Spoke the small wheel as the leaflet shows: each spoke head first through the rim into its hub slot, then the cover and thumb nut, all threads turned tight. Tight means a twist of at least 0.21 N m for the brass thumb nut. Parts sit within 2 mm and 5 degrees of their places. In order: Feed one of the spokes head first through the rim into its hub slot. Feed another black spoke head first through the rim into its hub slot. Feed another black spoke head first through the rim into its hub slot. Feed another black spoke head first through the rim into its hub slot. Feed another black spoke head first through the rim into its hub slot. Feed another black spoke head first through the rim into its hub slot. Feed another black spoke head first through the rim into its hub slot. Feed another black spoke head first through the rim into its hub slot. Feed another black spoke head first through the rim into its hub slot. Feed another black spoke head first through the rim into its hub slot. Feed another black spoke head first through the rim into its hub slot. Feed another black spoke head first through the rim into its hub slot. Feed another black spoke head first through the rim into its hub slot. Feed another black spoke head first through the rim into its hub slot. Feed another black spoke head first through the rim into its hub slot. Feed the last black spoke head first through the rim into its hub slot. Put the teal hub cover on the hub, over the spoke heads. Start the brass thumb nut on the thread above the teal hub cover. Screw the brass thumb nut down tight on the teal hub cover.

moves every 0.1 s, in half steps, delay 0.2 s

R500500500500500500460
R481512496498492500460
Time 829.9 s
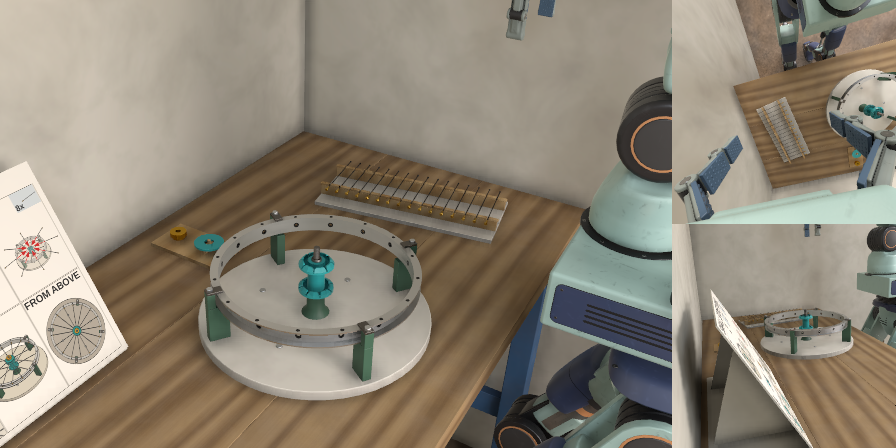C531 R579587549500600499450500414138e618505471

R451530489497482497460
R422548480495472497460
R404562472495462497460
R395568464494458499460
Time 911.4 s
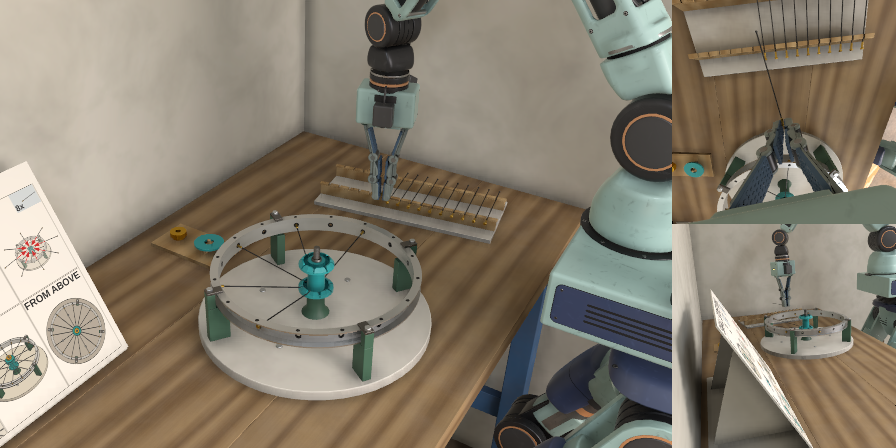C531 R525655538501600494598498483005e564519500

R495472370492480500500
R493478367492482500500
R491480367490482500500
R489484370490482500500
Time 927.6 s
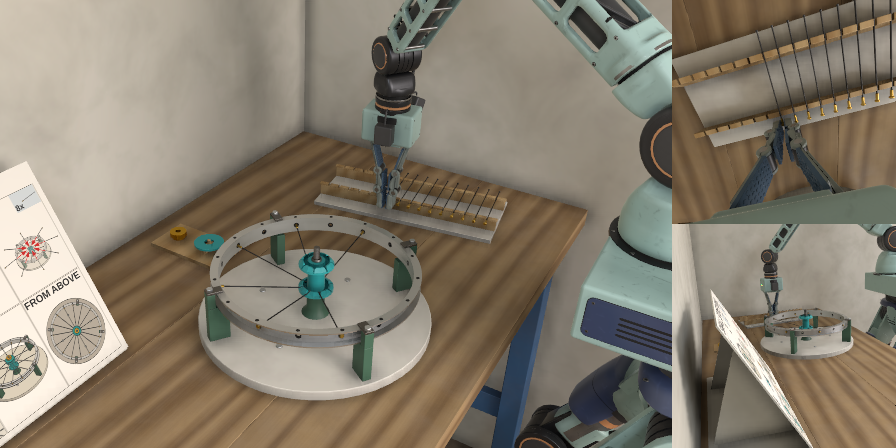C531 R530677572501600499593499463005e559545518

hold
R500492500
R500484498
R506466485500496500500
R510450463501488496500
R521446427502476492500
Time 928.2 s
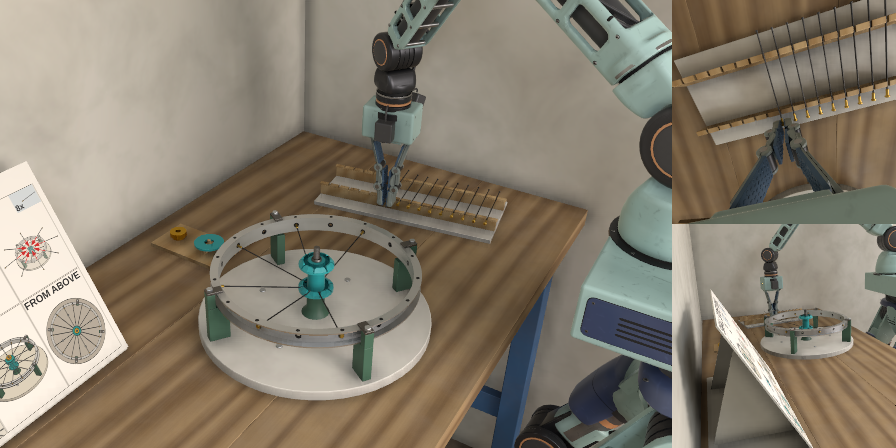C531 R530673570501600500593499464005e561541516

R529452398502468490500
R533458382501464488500e517434418
R535462381499462487500e519442418
R536466379497460487500
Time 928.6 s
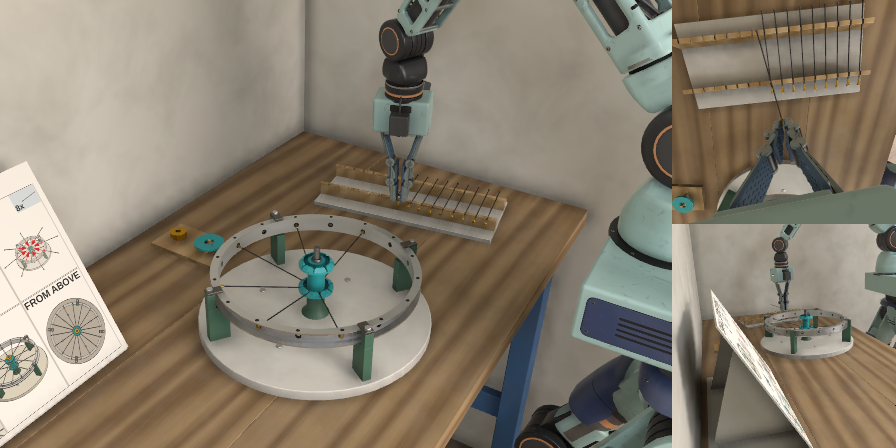C531 R536662550506600503599494486005e565527501

R536466377495460485500
R536468379495460485500
R536470379495460485500
R536472379495462487500
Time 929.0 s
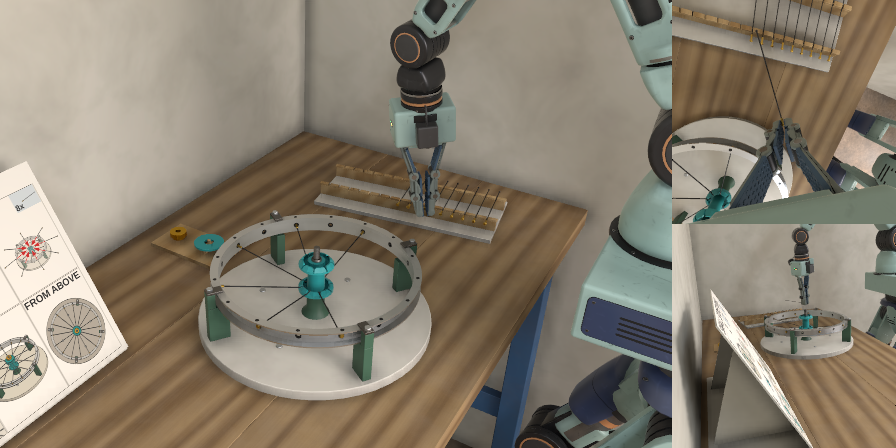C531 R544654524514599505597485517005e573515484

R536472377493460486500
R537474375491458484500
R534478377489460483500
R535482373488458483500
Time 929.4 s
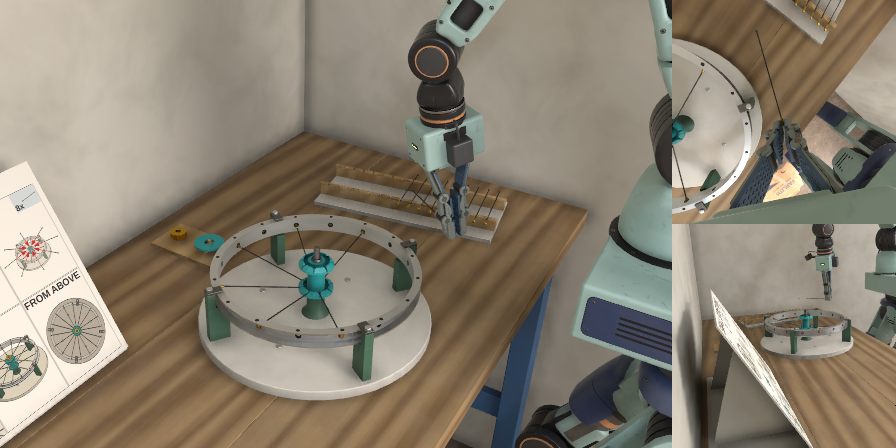C531 R551649501521597507588478542005e581510475

R534484377486456482500
R532490376484456482500
R530496378484456482500
R521512400484464482500
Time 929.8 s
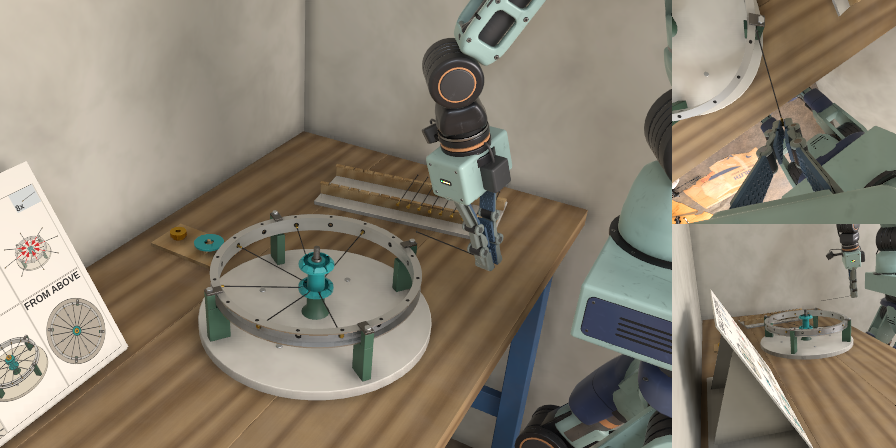C531 R560645470532594509562472573005e588507465

R507526426485472486500
R497530460490484491500e454518485
R491526486495494497500
hold
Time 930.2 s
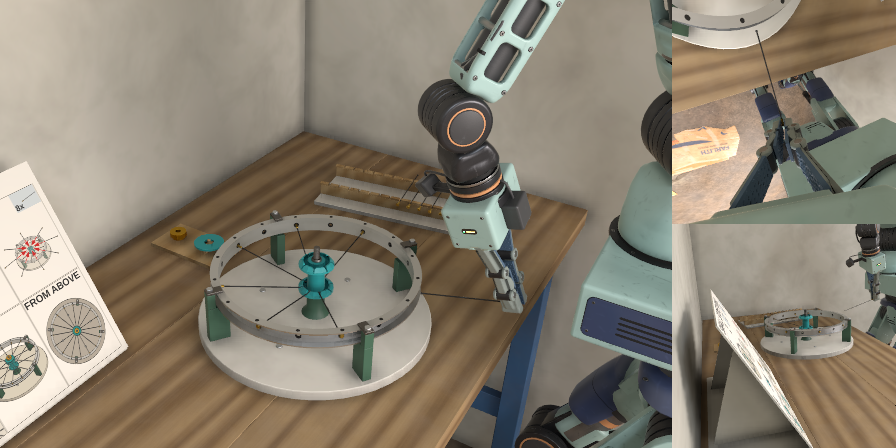C531 R562649454540591509541474587005e579511461

R496504501
R498500500500500502500
hold
R500500502
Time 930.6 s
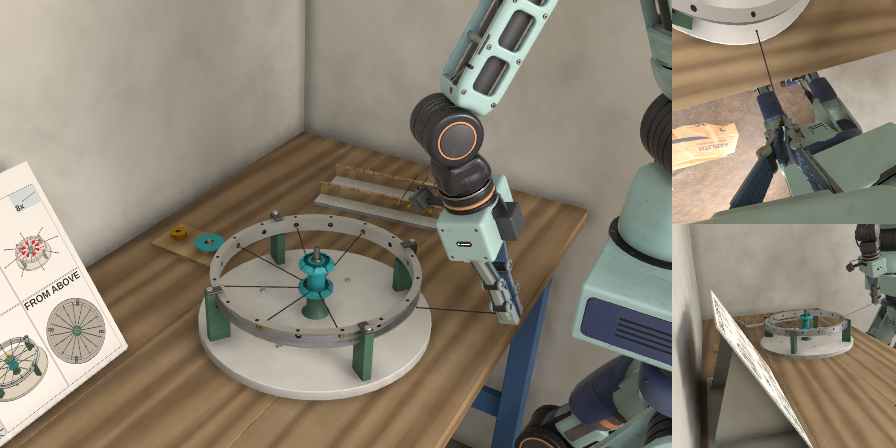C531 R561651454540592508541475588005e577512461

R493502505
R486504507
R484506509
R483506511
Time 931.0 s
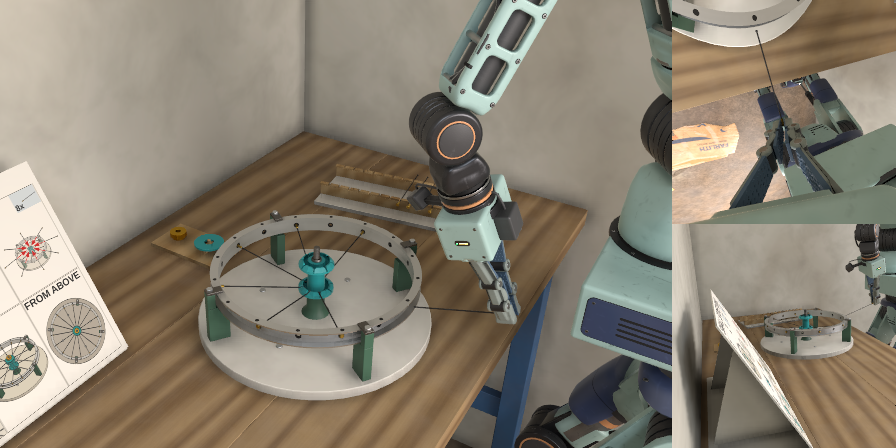C531 R560651454539592508541475588005e577512461

R486506509
R488504508
R493502505
hold
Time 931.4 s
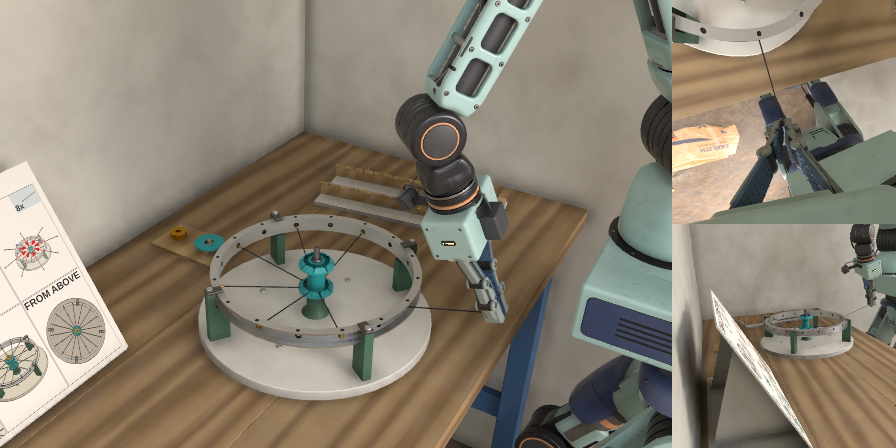C531 R557652456540591508541475588005e574513462

hold
hold
R481500512493502496500
R462500524483504494500
R446504537474506490500
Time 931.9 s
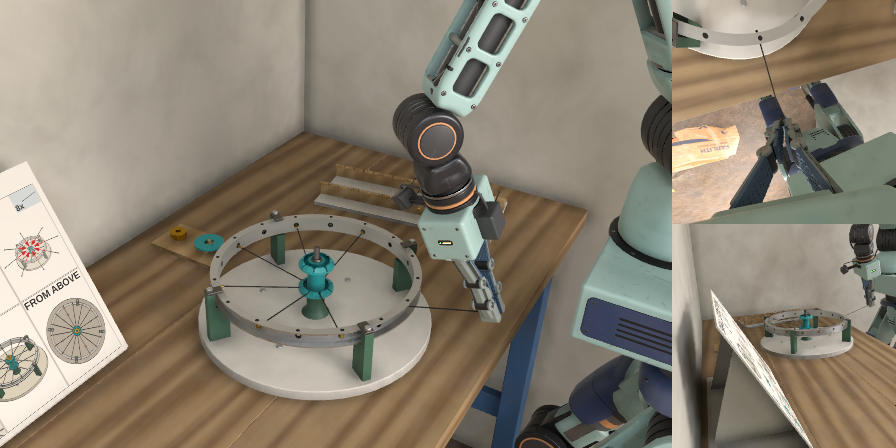C531 R556652457539592508541475588005e573513462

R437510543470508487500
R435520543470510487500
R438526539472510487500
R452524530477510491500e449558570
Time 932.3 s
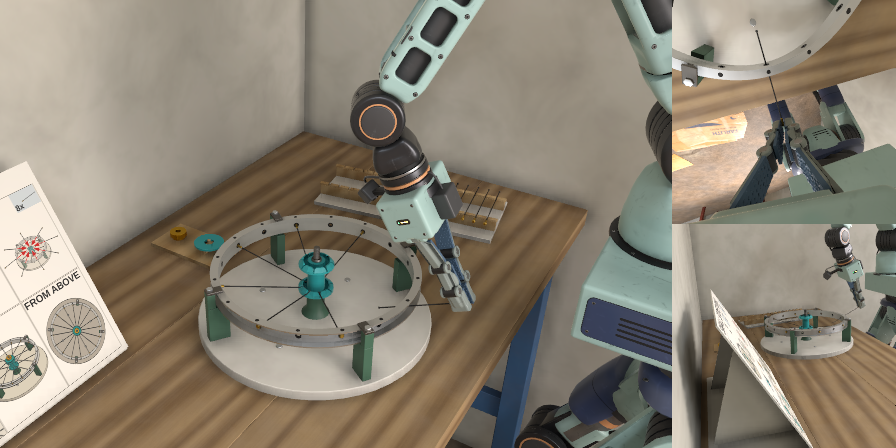C531 R543654465548587487544490589005e559523476

R466518521483508494500e471546563
R485510511e488524536
R495504503
hold
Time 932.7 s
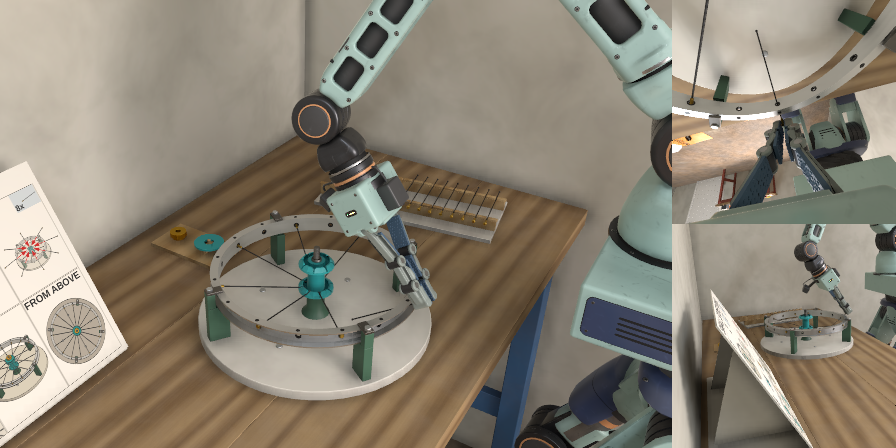C531 R534658471552580470549500587005e551533488

R500500500500500500500
R500500500500500500510
R500500500500500500507
hold
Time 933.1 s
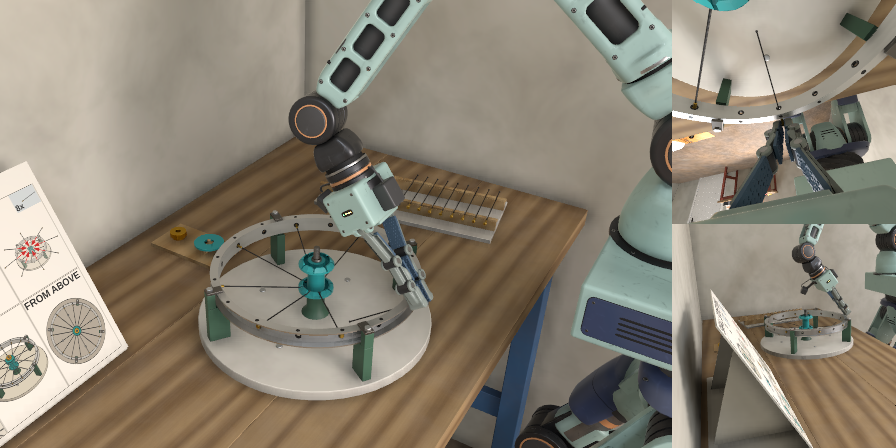C531 R534658471552580470549500587005e551533489

hold
R498498502
R483486511
R466478521498500498500
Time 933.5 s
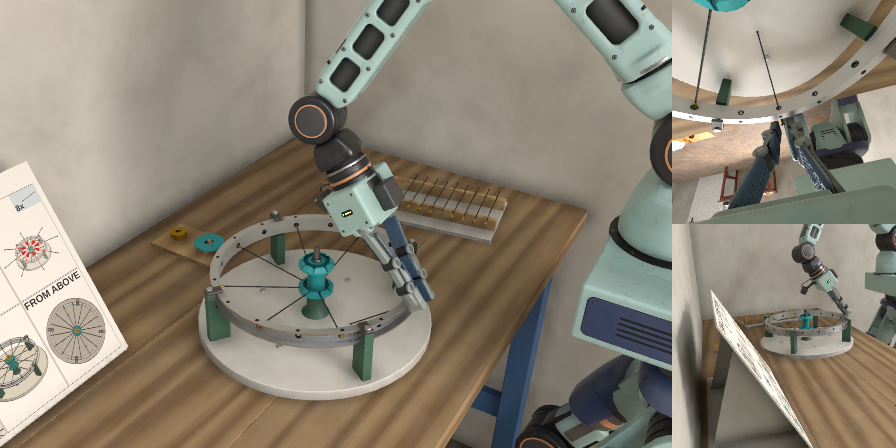C531 R534658471552580470549500587013e551533488

R457496525
R453520526498502498500e472544531
R460538524e470552534
R473546519500500498500
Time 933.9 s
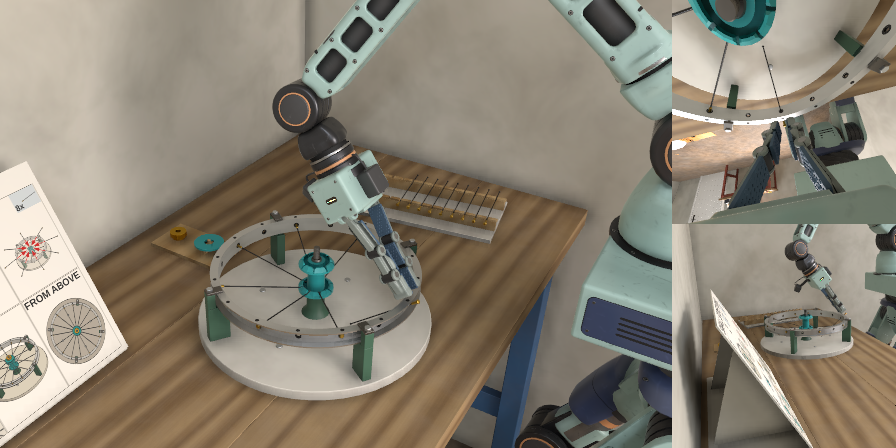C531 R526657475553579470550500587013e547538492

R493546503500500498500
R510542494
R510526494
hold
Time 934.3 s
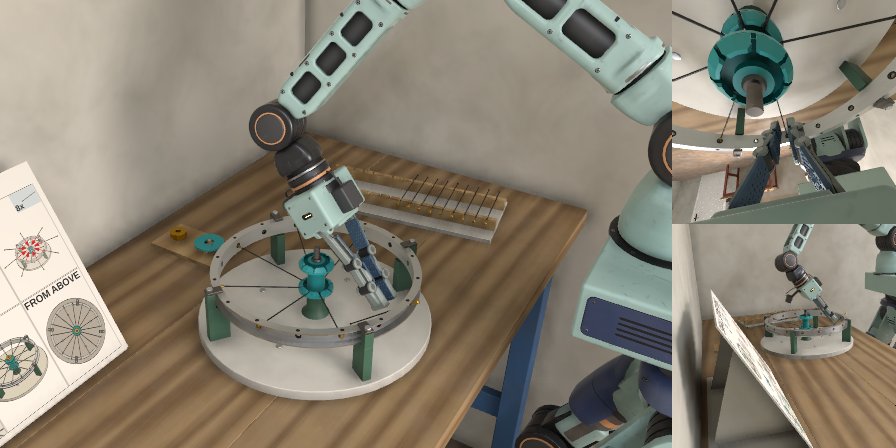C531 R522666478554578469550500587013e542547495

R500500498500500500500
hold
R500500500500500500487
hold
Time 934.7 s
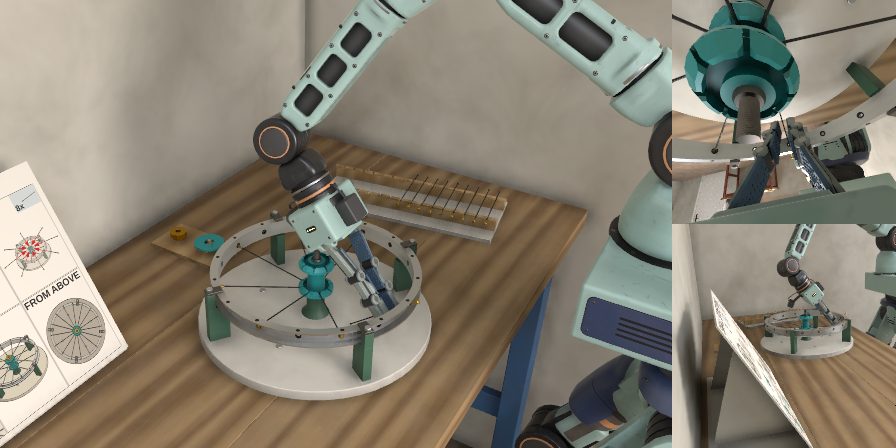C531 R523668477554578469550500587013e542547495

hold
hold
hold
hold
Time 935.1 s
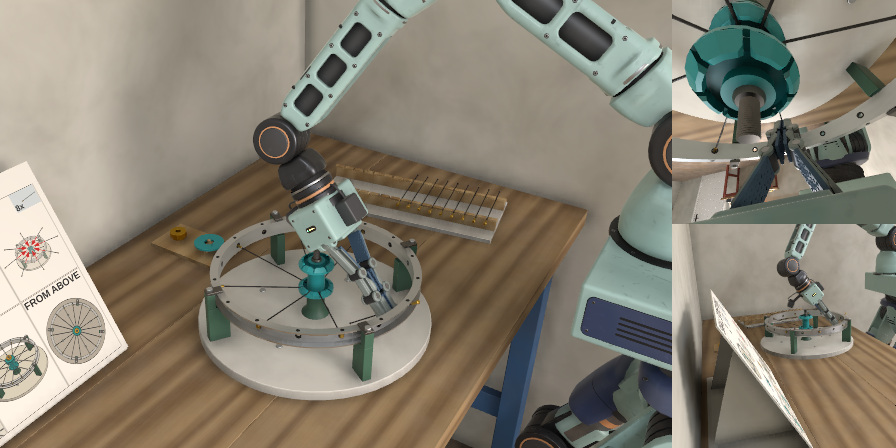C531 R523668477554578469550500587000e542547495

hold
hold
R500498502503500505500
R500496502506500510500e518478504
R500494502511500517500e529464507
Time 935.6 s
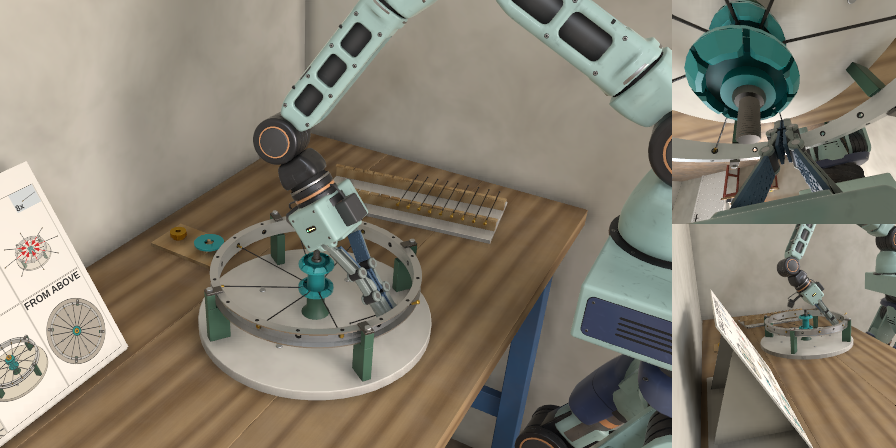C531 R523668477553579470550500587000e542546495

R498492502513500524500
R498490502516500528500
R498490502518500531500
R498488502518500529500
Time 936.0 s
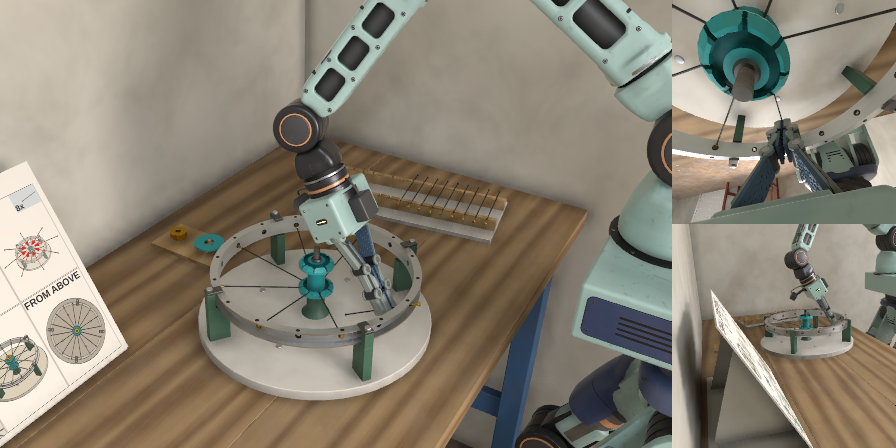C531 R522667478539589478550500586000e550536494

R498488500518500529500
R498490500518500529500
R498492502515500526500
R492494506509500516500
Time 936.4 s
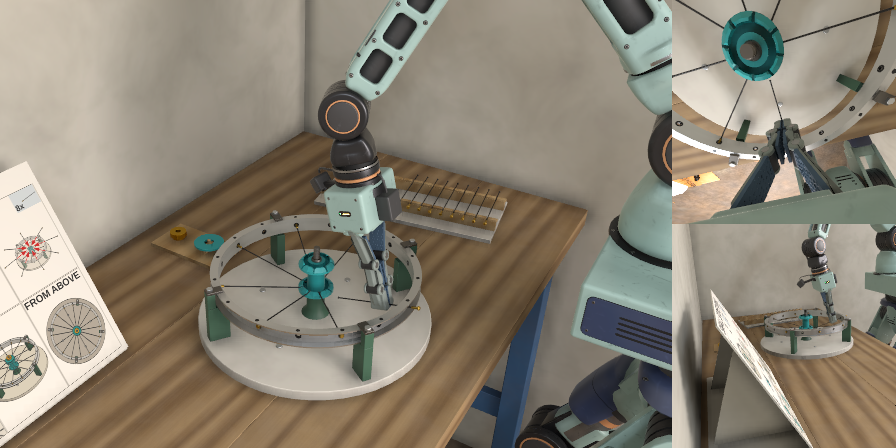C531 R522665478517598491550499586000e560524486

R486496507505500507500
R484500509503500503500
R483502511
R486504509498500498500
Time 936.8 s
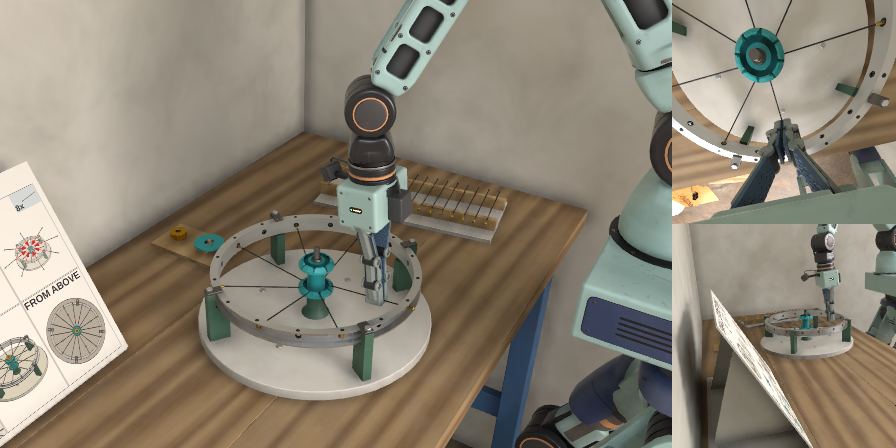C531 R520664479509599495550499586000e563521484

R488506508497500495500
R493506505495500493500
R493506505494500492500
hold
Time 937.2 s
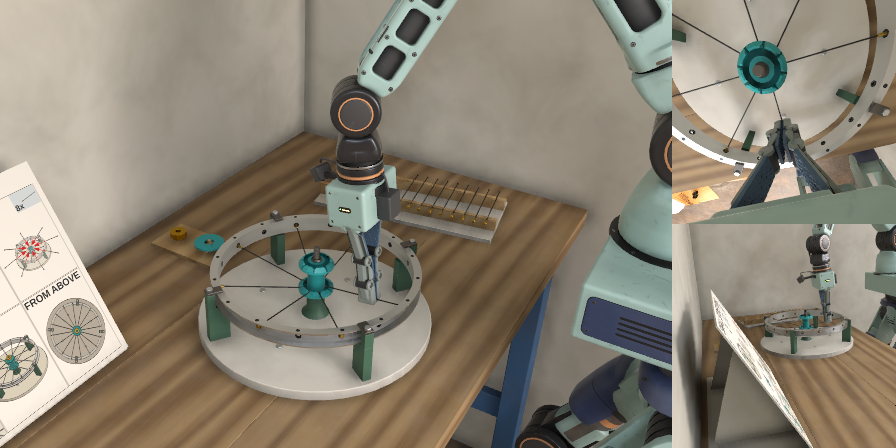C531 R518665480513599494550499586000e560524485

R493502503500500500500
hold
hold
R493502503500500502510
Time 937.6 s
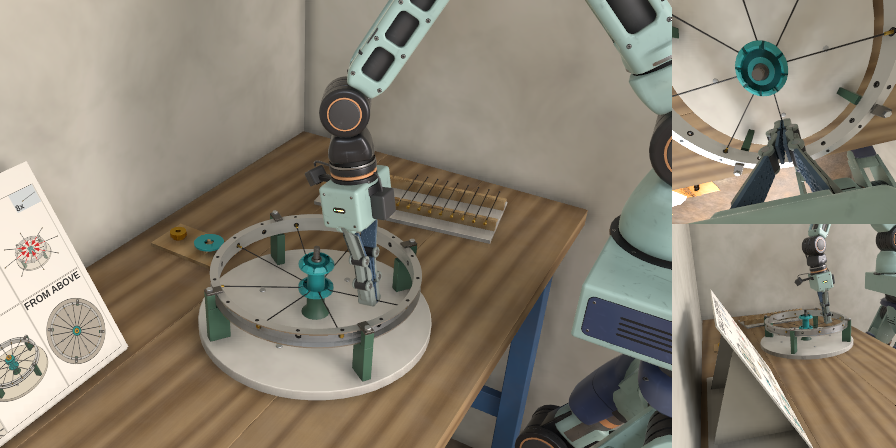C531 R518665480516598492550499587000e558526487

R493502505500500502506
hold
hold
R502492500
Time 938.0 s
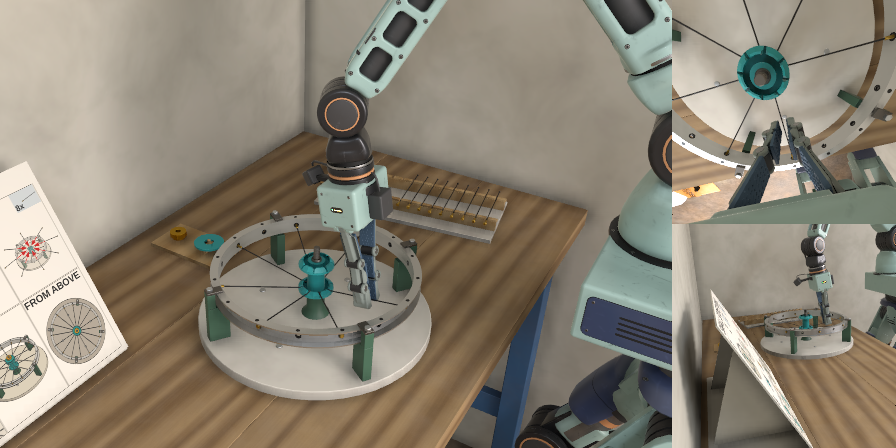C531 R517666481516598491550500587012e558526488

R499478506502502500500
R500464527502512500500
R505454561504526501500
R512454591508540500500
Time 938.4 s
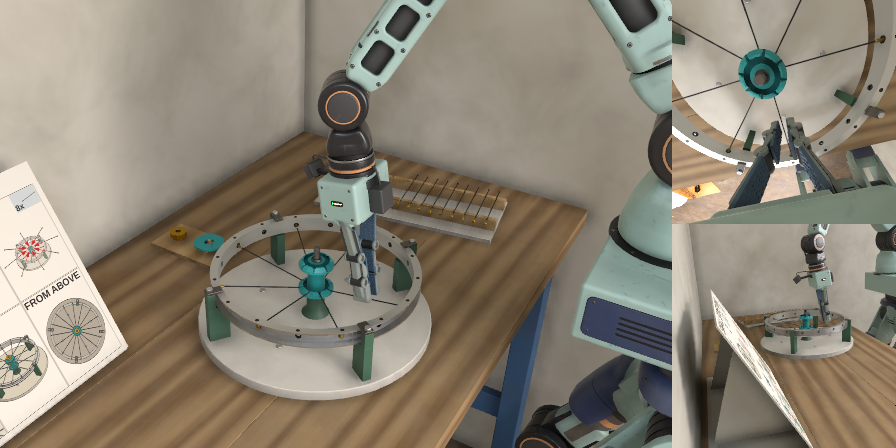C531 R517661483515599492553499585012e561524488

R518460611510550500500
R520470619510554502500e530488513
R525480625510556502500
R527490625510558502500
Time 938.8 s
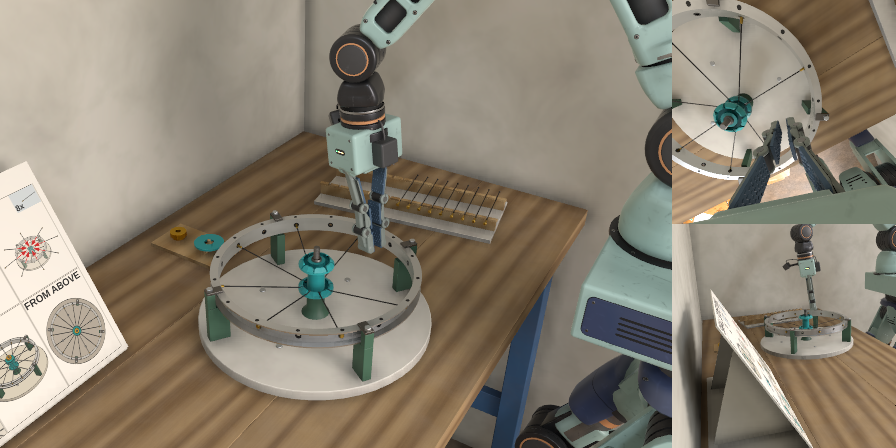C531 R519653503512599493576495564012e568520490

R527500623508556502500
R528510627508556502500
R529518624509556504500
R527526623509556504500
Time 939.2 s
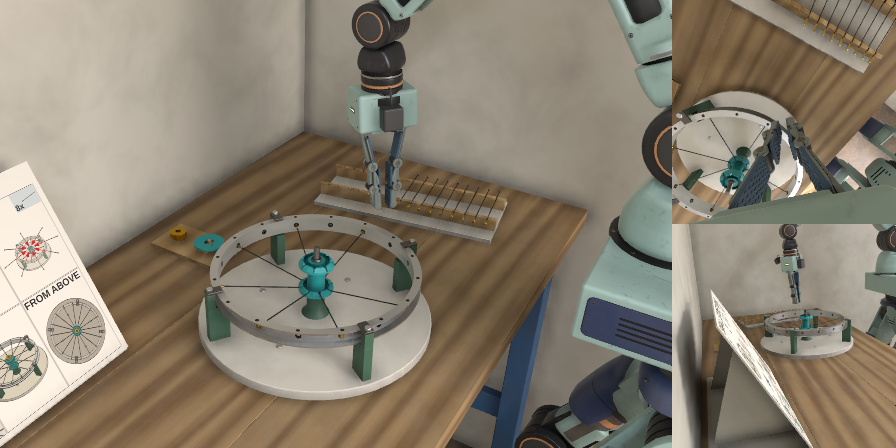C531 R526652534507600495598494520012e571522499

R528530621507556504500
R526538613505550505500e486540550
R524546600505544505500e485546550
R515548569505532503500
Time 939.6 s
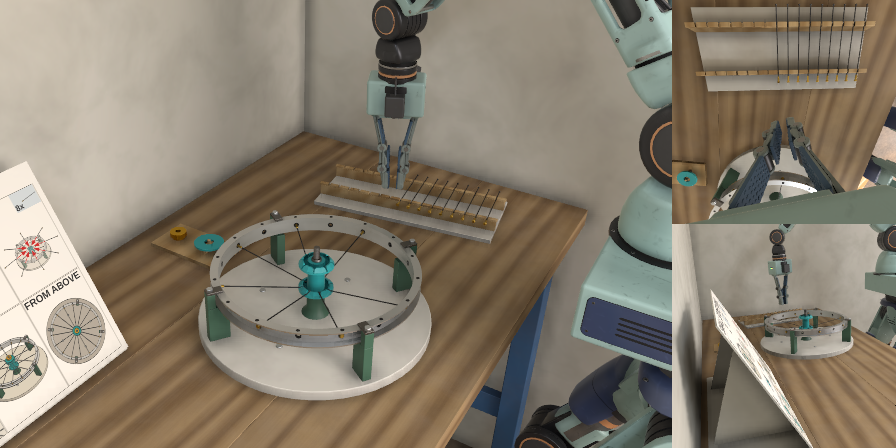C531 R532658560502600497597497478012e569529510

R507542532504516501500
R502528509
R500510502
R500502500502500500500
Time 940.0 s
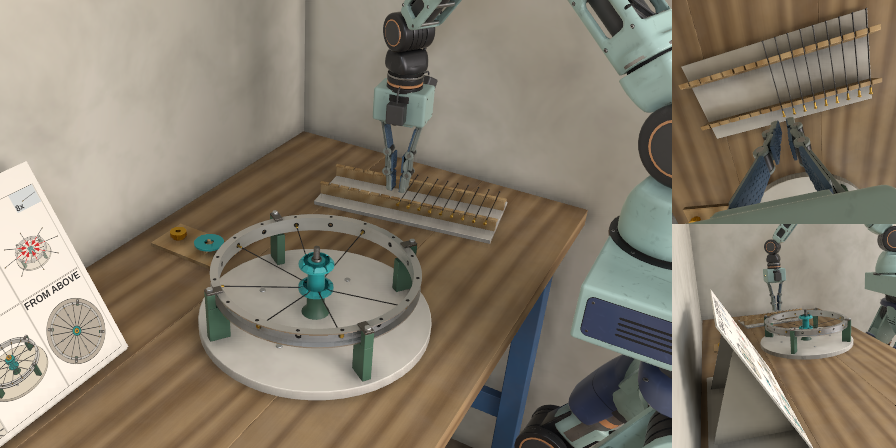C531 R534667570501600499593498463012e567536517

hold
hold
R498516500
R500534498
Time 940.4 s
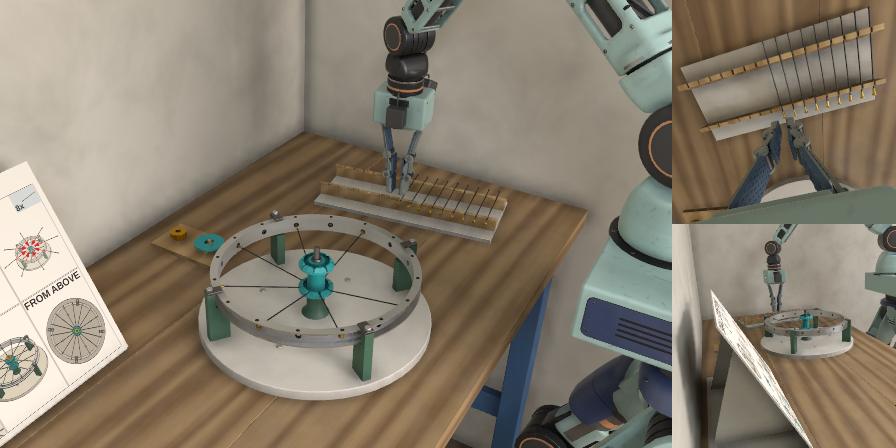C531 R534667570501600500593499463012e567536517

R500536498
R500526498
R500518500
R502516498
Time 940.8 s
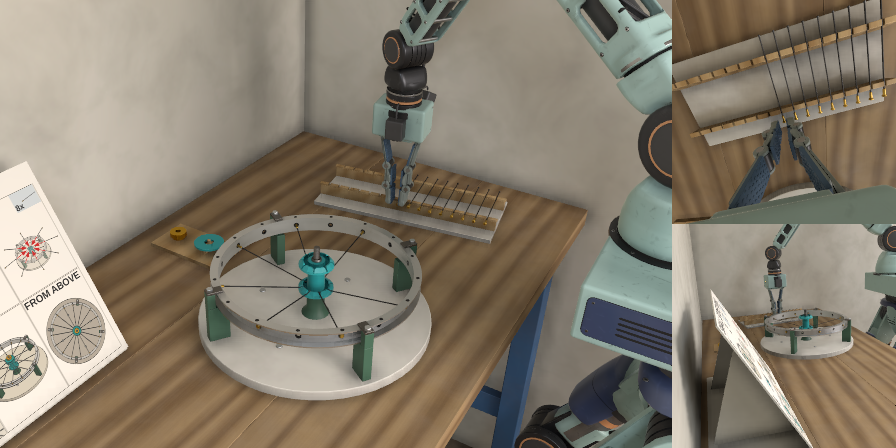C531 R534674570501600500593499463012e565540519

R502510500
R500504500
hold
hold
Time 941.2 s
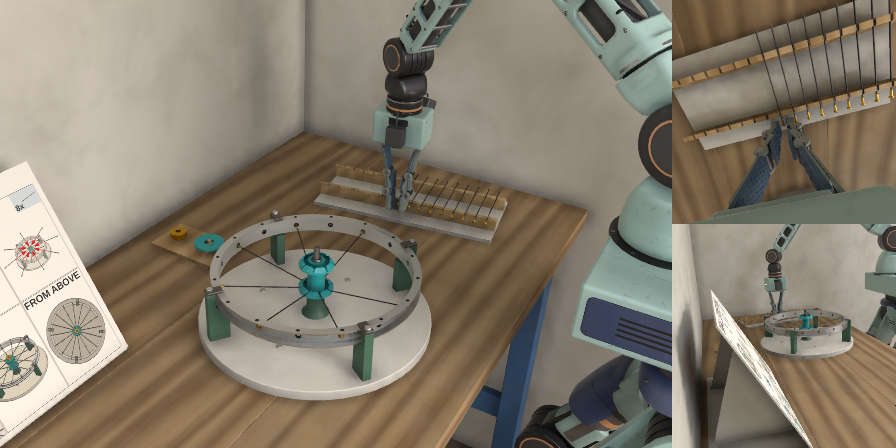C531 R535677570501600500593499463012e565541520

R500500500500500500488
hold
hold
hold
hold
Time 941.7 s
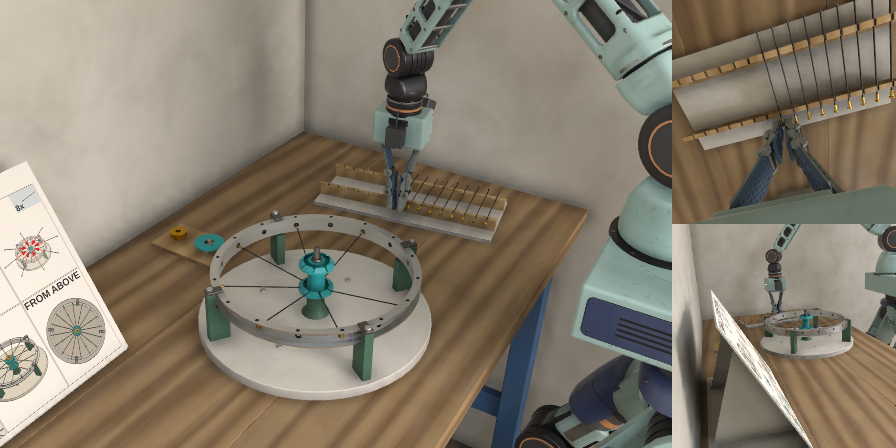C531 R535677570501600500593499463005e565541520

hold
hold
hold
R500492500
R502482498500502500500
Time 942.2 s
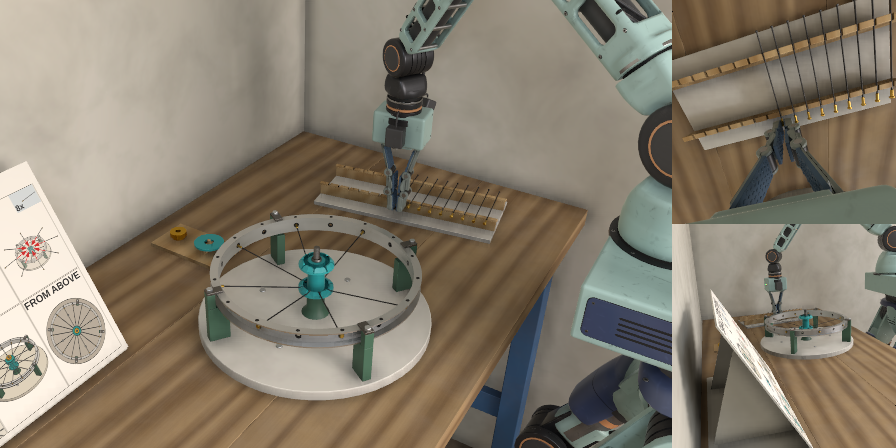C531 R535677570501600500593499463005e565541520

R506466491500516500500
R512454482500534498500
R521452470501558494500
R528460459501578494500
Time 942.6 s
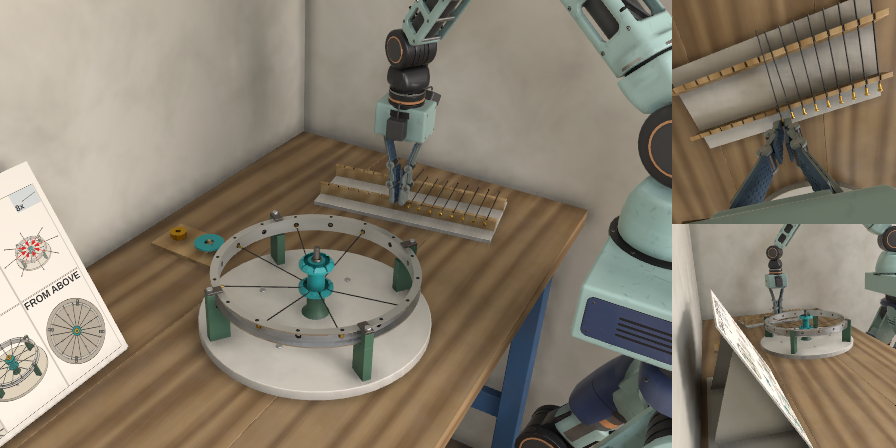C531 R535671569501600500589499455005e566538518

R528468457504584493500
R528474457506584493500e479476438
R528478457506586493500e479478438
R531478456508588494500e485480441
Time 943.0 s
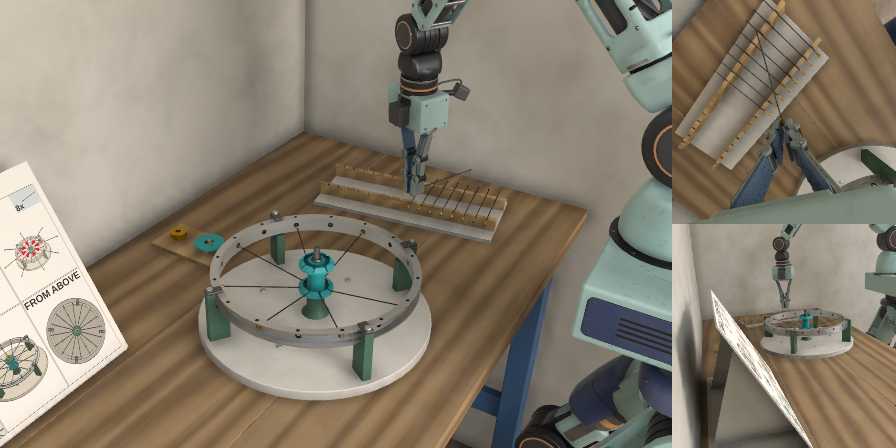C531 R542662559506600502543499410005e564529503

R530478458507586495500e489482442
R528478457509586496500
R528480457510586494500
R530480458510586494500
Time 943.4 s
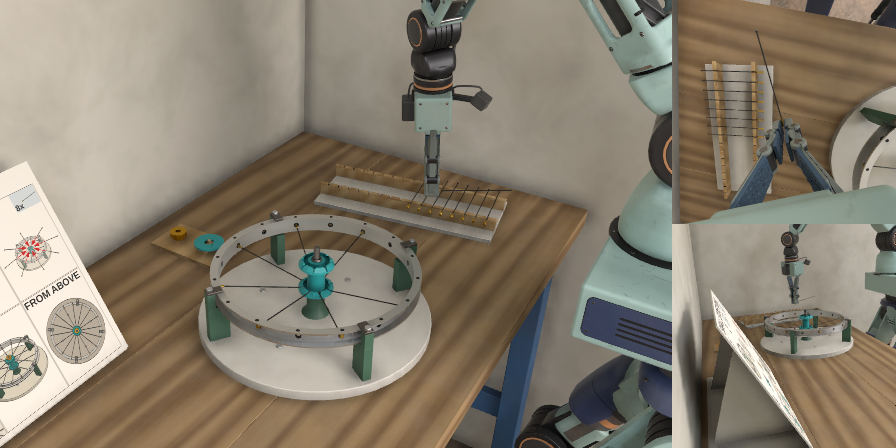C531 R549657549510599503476505403005e561524489

R531480456511584496500
R531482456513586495500
R529482455515588495500e486498433
R529484455515588495500e487502431
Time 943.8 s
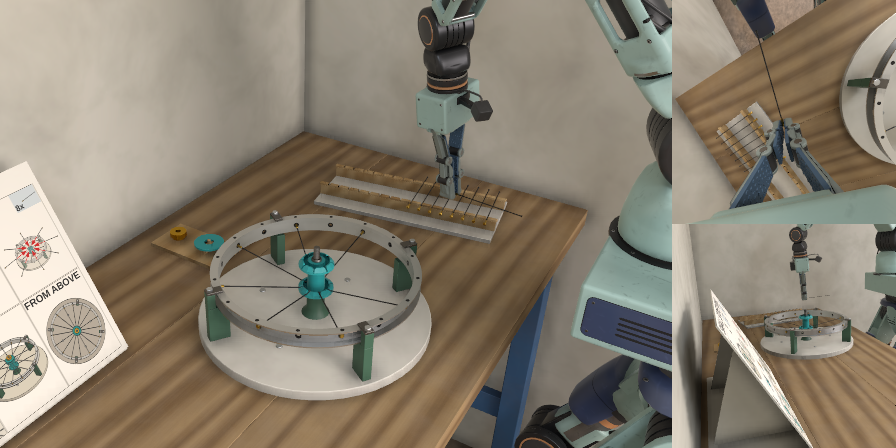C531 R556653539515599504423514438005e561521477

R529484455517586498500e488504434
R529484455517586498500e489508432
R528486457519584496500
R529488455519586496500
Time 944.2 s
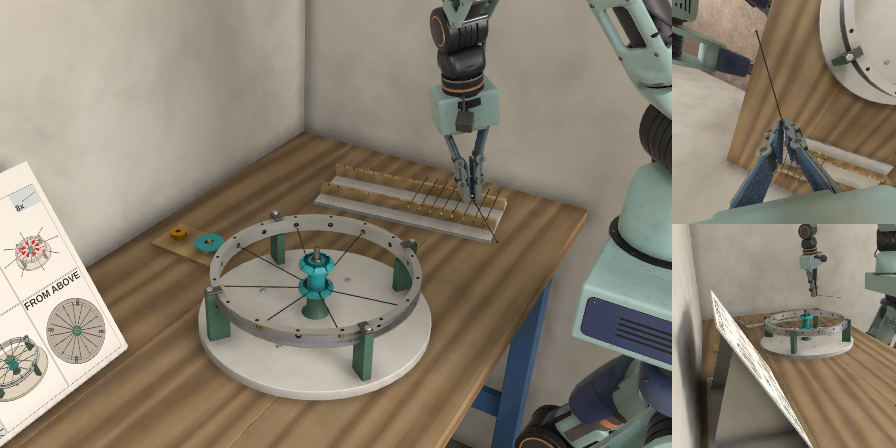C531 R562649529520598505402520501005e559522462

R527488455521586499500
R526488457521584499500
R524490456523584497500
R520496457523580497500e474556416
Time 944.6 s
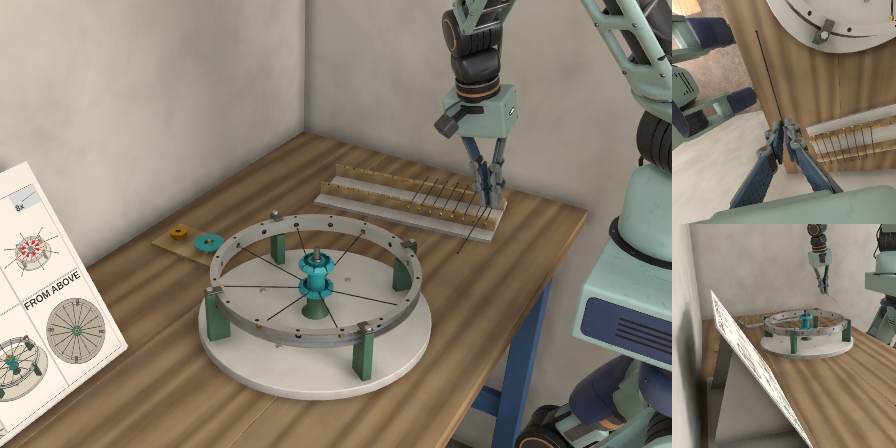C531 R568646519525597506424515564005e557526445

R511508461521570499500
R501520467516556500500
R495524478510534500500
R492522488504514501500
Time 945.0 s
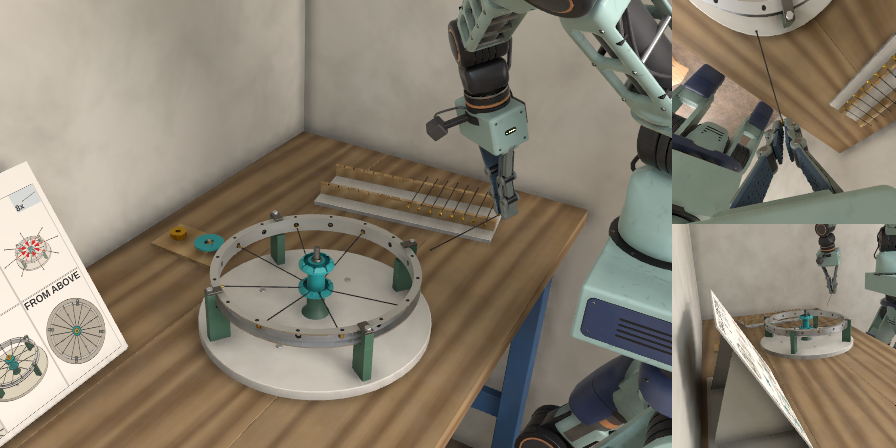C531 R570647511529595507468503595005e552538429

R495514497500504500500
hold
hold
hold
